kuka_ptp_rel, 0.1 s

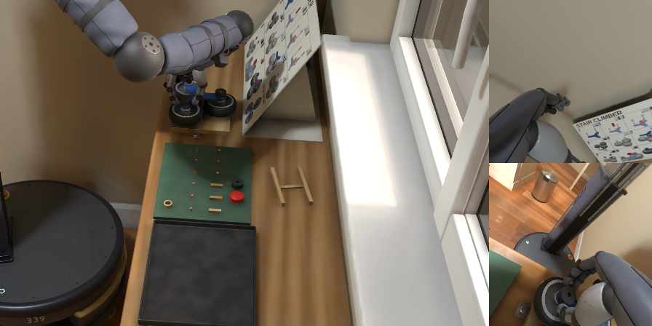R joints 43 37 -64 85 87 -99 -117, 401 -195 838, 0 0 -100, -93 36 0, 27, tips 15 26 124, 24 68 125, 7 67 125, -10 40 66, -21 39 60. L joints 87 -7 -36 71 26 -115 41, 610 -24 1313, 0 0 -100, -100 0 0, 96, tips 15 12 123, 21 -106 124, 4 -106 125, -13 -107 122, -28 -104 102. Torso joints 782. Camera 110 -1605 1815, 24 74 -63, 97 -24 8

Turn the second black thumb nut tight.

R: PTP_REL {A1 2.34, A2 0.56, A3 -3.70, A4 -0.14, A5 2.08, A6 1.87, A7 -0.32}
R: GRIP(19.6)
R: SET_thumb({thumb_x 0.1, thumb_y 1.2, thumb_z 0.0})
R: SET_index({index_x 0.0, index_y -1.5, index_z 0.0})
R: SET_middle({middle_x 0.0, middle_y -1.9, middle_z 0.0})
L: PTP_REL {A1 0.03, A2 -0.12, A3 -0.07, A4 -0.07, A5 -0.05, A6 0.00, A7 0.06}
